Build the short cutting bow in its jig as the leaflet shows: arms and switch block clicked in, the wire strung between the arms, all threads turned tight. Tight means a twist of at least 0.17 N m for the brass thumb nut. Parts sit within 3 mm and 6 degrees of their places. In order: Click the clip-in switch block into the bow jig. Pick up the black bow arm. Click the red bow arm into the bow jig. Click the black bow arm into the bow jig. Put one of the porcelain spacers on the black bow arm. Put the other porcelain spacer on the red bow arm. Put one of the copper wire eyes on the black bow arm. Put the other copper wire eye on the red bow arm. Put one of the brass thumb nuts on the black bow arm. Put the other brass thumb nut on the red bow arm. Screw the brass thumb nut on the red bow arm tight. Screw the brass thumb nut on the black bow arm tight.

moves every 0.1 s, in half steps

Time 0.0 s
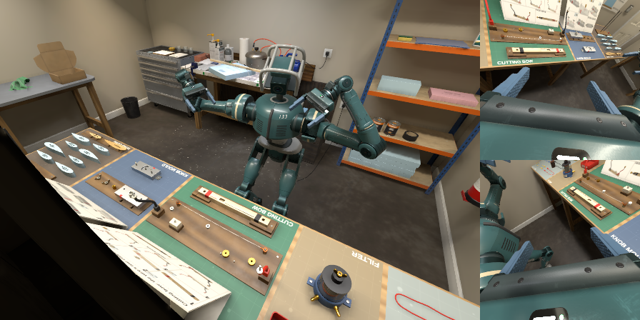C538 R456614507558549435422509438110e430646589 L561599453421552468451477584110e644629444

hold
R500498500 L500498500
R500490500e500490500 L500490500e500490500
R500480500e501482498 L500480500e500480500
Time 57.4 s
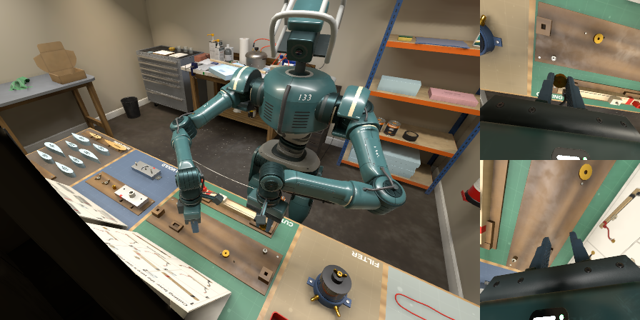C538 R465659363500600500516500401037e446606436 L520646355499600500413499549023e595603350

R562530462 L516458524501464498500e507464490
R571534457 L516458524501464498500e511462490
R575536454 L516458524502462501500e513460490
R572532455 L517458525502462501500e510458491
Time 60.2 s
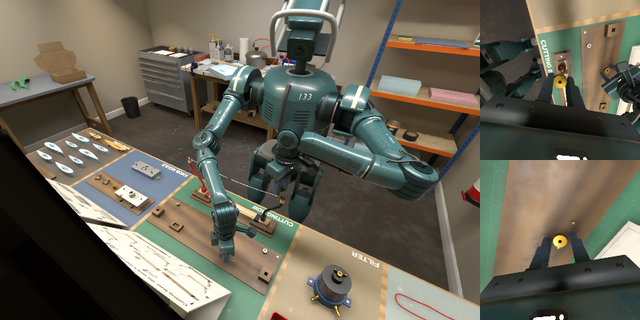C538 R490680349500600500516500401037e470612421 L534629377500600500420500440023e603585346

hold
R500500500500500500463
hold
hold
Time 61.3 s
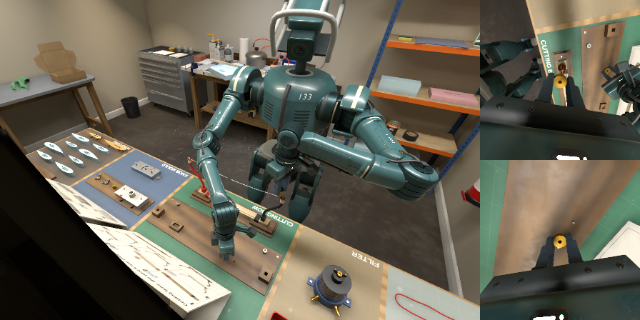C538 R490678349500600500516500401022e469612421 L534629376500600500420500440023e603585346

R491440520500490500500
R481434540500480500500
R470442554501472498500
R466458564503466499500
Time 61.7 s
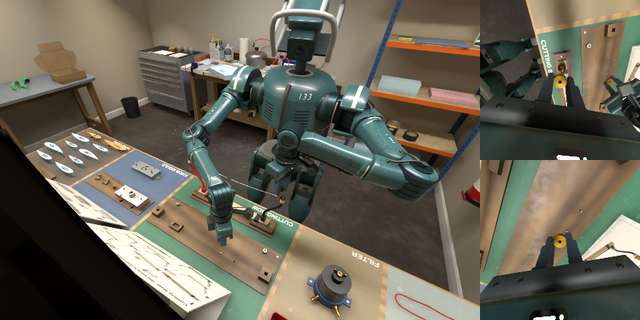C538 R487665356500600499528499404022e458608427 L534629377499600500420500440023e603585346

R462464567502464501500
R463466569502462501500e441490555
R463466569503462499500e447492558
R463466569503464499500
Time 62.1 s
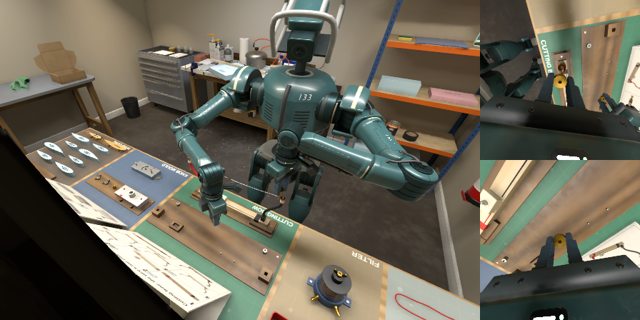C538 R479658370500600499553499415022e445606438 L534629377499600500420500440023e603585346

R462464568502464501500
R462464567502462501500
R462464567503462499500
R462464567503464499500
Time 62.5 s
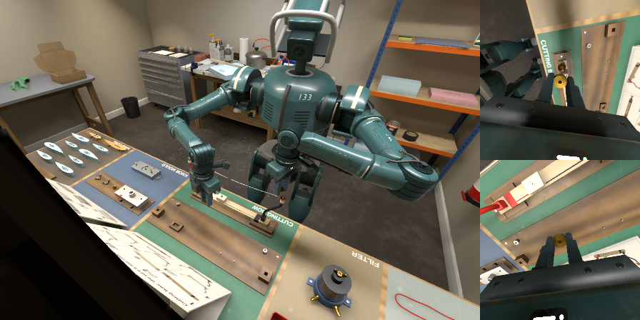C538 R470650384500600500574500433022e435601451 L534629377499600500420500440023e603585346

R464464567502464501500
R464466567502464501500
R464466567500464500500
R462464567500464500500
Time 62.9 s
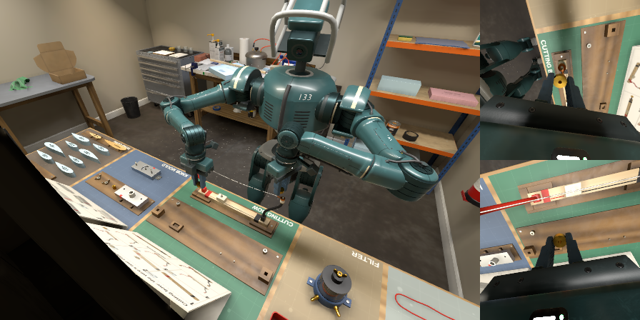C538 R462642399500600499589500455022e429596466 L534629377499600500420500440023e603585346

R462464567502464501500
R463464565503464499500
R463464565503464499500
R464466563502464501500
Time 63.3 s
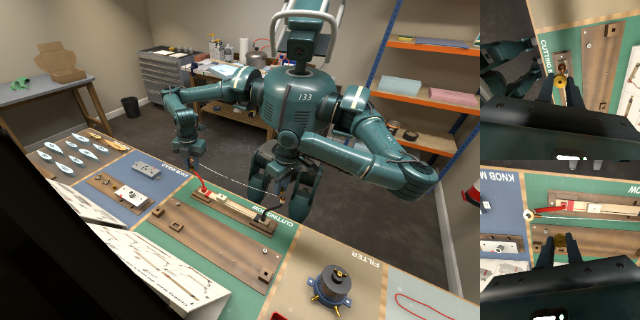C538 R454634413500600500598500481022e426591482 L534629377499600500420500440023e603585346

R470470554500470500500
R477478542500478500500
R488488523500488500500
R495496507
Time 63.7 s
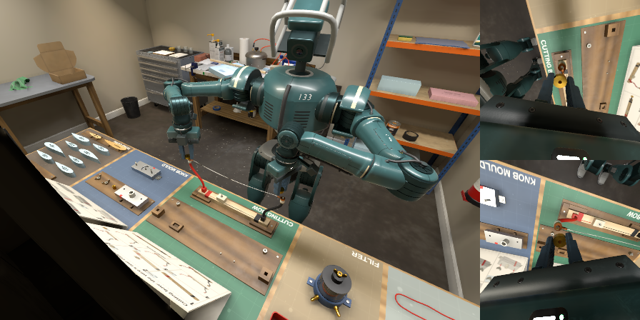C538 R449629422500600499600500498022e427587493 L534629377499600500420500440023e603585346

hold
R500500500
hold
R500500509 L504500495
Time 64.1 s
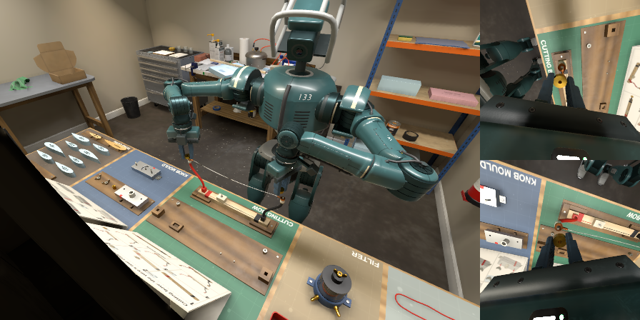C538 R449629422500600500600500498022e427587493 L534629377500600500420500440023e603585346

R500500515 L509502489
R500500520 L512504483
R503502519 L511504485
R502504512 L507506490
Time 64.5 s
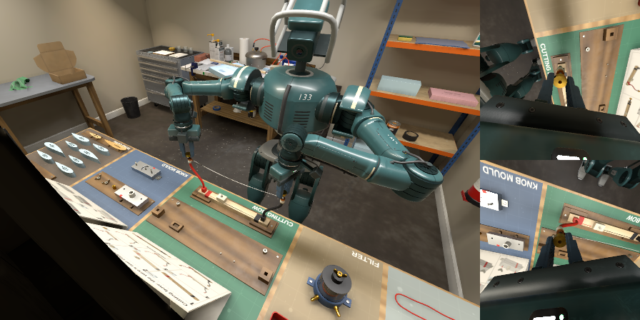C538 R449629426500600500600500498022e427586497 L536630374499600500420500440023e606585346

R500508504 L502508496
R499510502 L500508500
R500510500 L500508500
R500508500 L500508500
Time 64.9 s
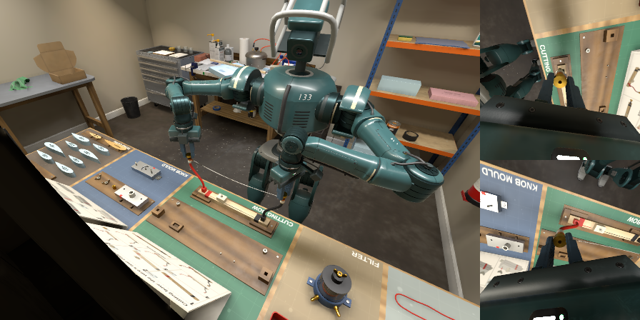C538 R449631426500600500600500498022e427586498 L537632373500600500420500440023e607586346

R500508500 L500508500
hold
L500504500
hold
hold
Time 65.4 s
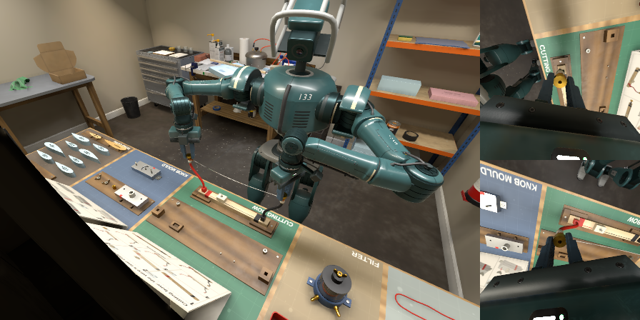C538 R449632426500600499600500498022e427587498 L537632373499600500420499440023e607587347

R500504500502544501500 L500504500500544500500
R500504500502588501500 L500504500500588500500
R500504500500608500500 L498502499500606500500
R500504500500610500500 L498502499500608500500
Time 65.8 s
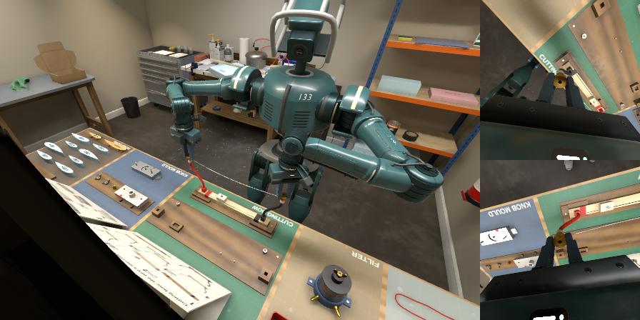C538 R449632426500600500581500441022e427587498 L537632373499600500400499495022e607587347

R500504500501610498500 L498502499500608500500e503496499
R500504500501610498500 L498502499500608500500
R500504500500612500500 L498502499500608500500
R501504498500612500500 L498502499499608502500
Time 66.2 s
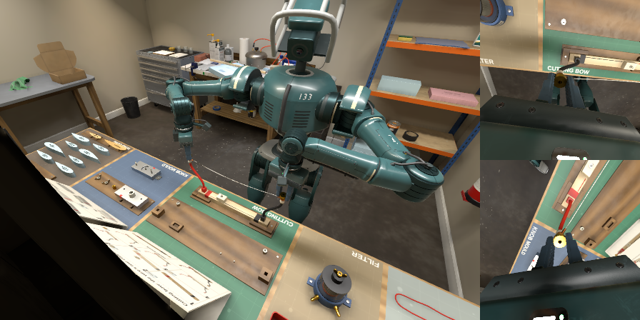C538 R449632426499600500513500401022e427587498 L537632373500600500426500568022e607586347

R501504498498610499500 L497502501499608502500
R501504498498610499500 L497502501499608502500
R501504498498610499500e498494504 L497502501500608500500e503494499
R501504498498610499500 L497502501500608500500
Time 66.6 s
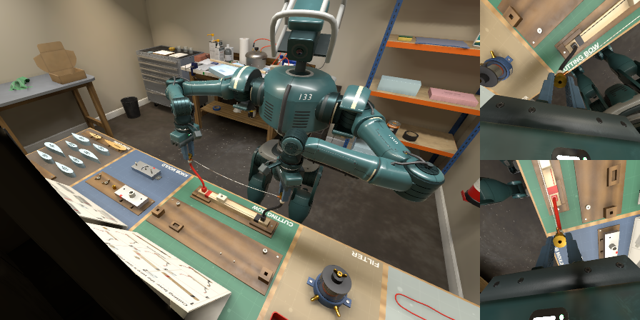C538 R449632426499600501438500422022e427587498 L537632373500600500497500600022e607586346

R501504498498612499500 L497502501500608500500
R501504498498612499500 L497502501499608502500
R501504498498610499500 L497502501499608502500
R501504498498610499500 L497502501500608500500
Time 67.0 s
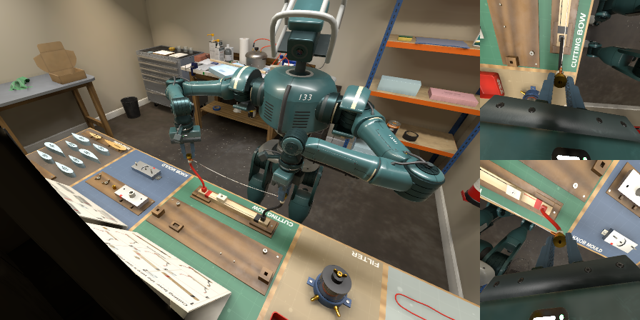C538 R449632427500600501400500491022e427587498 L537632373500600500569500572022e607586346

R502504496498610499500 L497502501500608500500e498496499
R499504497498610499500e500498504 L499502502499608502500
R499504497498612499500 L499502502499608502500
R499504497498612499500 L497502501500608500500
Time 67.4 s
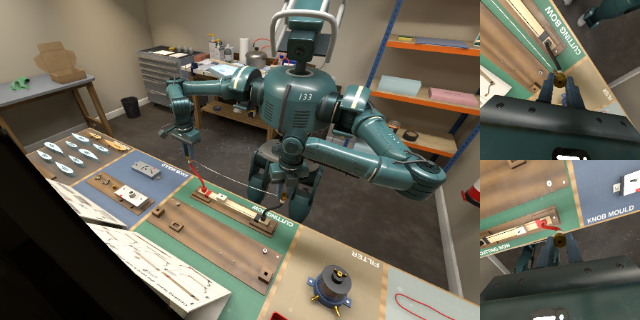C538 R449632426500600500425500566022e427587498 L537632373500600500600500501022e607585346

R499504497500610500500 L497502501500608500500
R499504497500610500500 L498504499499608502500
R499504497500610500500 L500504500499608502500
R499504497498610499500 L500502500500608500500
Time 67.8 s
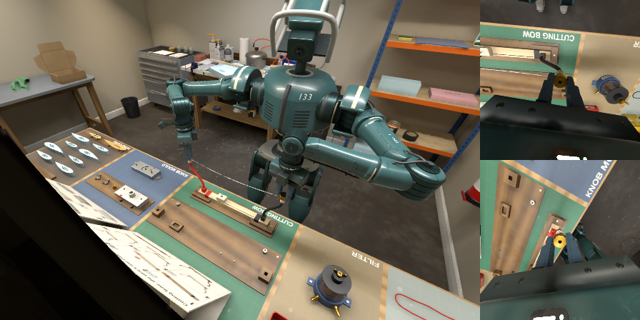C538 R449632426500600500496500600022e427588498 L537632373499600500571500429022e607585346

R499504497498610499500 L498502499500608500500
R498502499500610500500e499492502 L498502499500608500500
R498504499500612500500 L500502500500608500500e500496500
R498504499500604500500 L500502500500600500500
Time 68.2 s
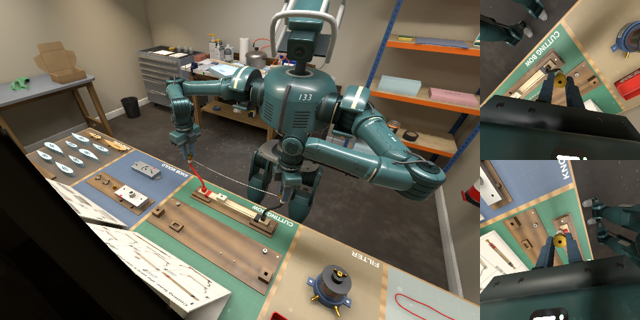C538 R449632426500600500569500572022e427587498 L537632373499600500500500400022e607585346

R500502500500566500500 L498502499500562500500
R500502500500518500512 L498502499500516500512
R500502500500458500500 L498502499500458500500
R500502500500410500500 L500500500500412500500
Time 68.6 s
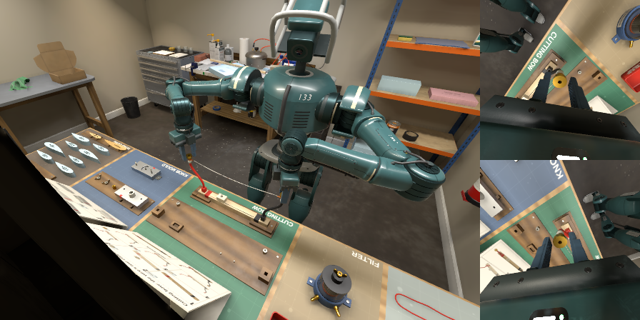C538 R449632426500600500567500574034e427587498 L536633373500600500504500400034e607585346

R500498500499390502500 L500498500500390500500
R500498500499388502500 L500498500500386500500e503492499
R500498500500388500500 L500500500500386500500
R500500500500386500500 L500500500500388500500
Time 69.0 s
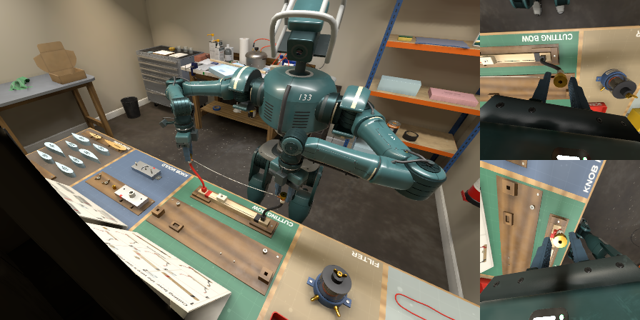C538 R449632426500600500491500600034e427587498 L537633373499600500576500436034e607584346

R500500500500386500500 L500500500502388501500
R500500500500388500500 L500500500502388501500
R500500500500388500500 L500500500500386500500
R500500500499386502500e501496498 L500500500501386498500
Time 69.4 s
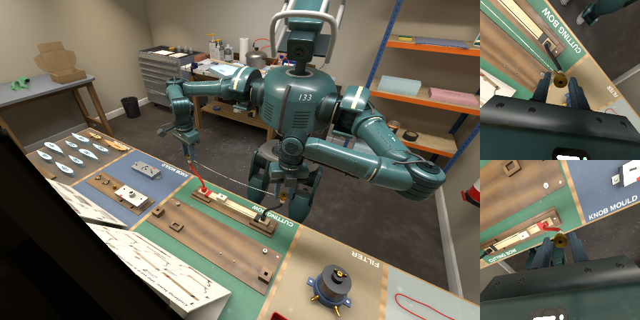C538 R449632426500600500420500560034e427588498 L537632373499600500599501513034e607585346

R500500500499386502500 L500500500500388500500
R500500500500386500500 L500500500500388500500
R500500500502388501500 L500500500500386500500
R500500500500388500500 L498500499502386501500
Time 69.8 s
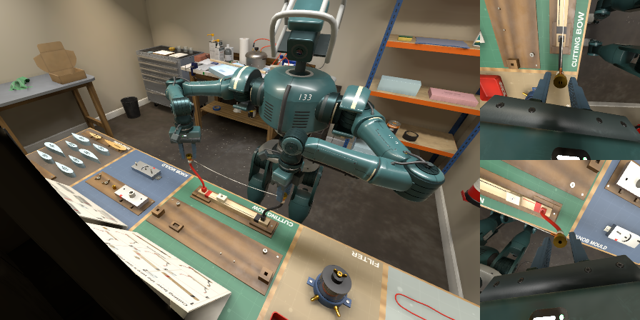C538 R449632426500600500402500481034e427588498 L537632373499600500557500582034e607586346

R500500500500386500500 L500500500500386500500
R500500500500386500500e499494502 L500500500500388500500e500494500
R500500500500388500500 L500500500500388500500
R498500499500388500500 L500500500500386500500
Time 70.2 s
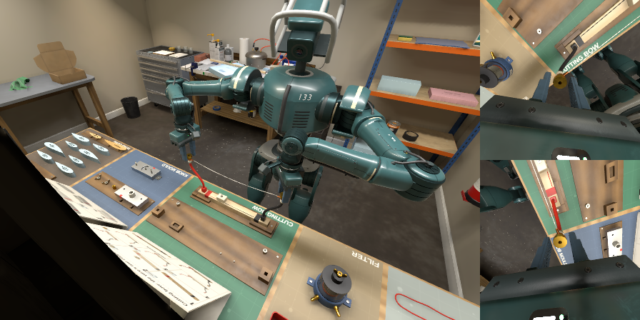C538 R449632426500600500448500415034e427587498 L537632373499600500478500597034e607585346

R500500500499388502500 L500500500502386501500
R500500500499386502500 L500500500502388501500
R500500500500386500500 L500500500501388498500
R500502500502388501500 L500500500501388498500
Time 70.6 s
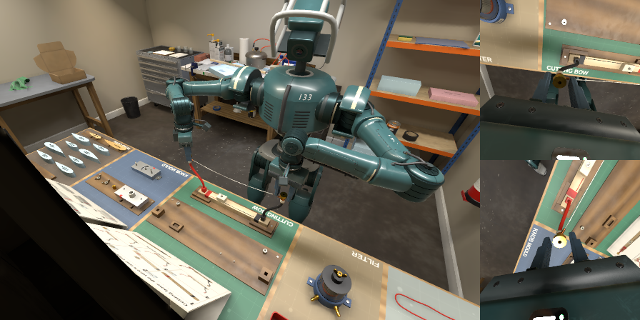C538 R449632426500600500529500404034e427587498 L536632373499600500413499549034e607586346

R500502500502388501500 L500500500500386500500
R500500500500386500500e500494500 L500500500500386500500e503496499
R500498500500386500500 L500500500500388500500
R500500500500396500500 L500500500501396498500
